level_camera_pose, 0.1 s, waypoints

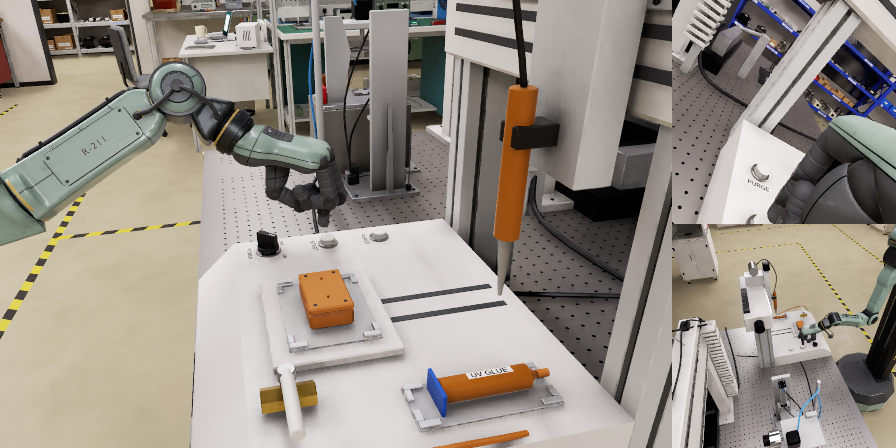R -32 327 713, 26 96 -2, 96 -26 -7, 0, tips 27 53 97, 23 57 149, 8 53 90, -13 49 80. Camera 472, -1 43 90, 100 3 0
R492582428526596498596474493000t500500500i500500500m500500500r500500500

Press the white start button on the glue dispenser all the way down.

R487567427526597499596474493000i500501500m500499500
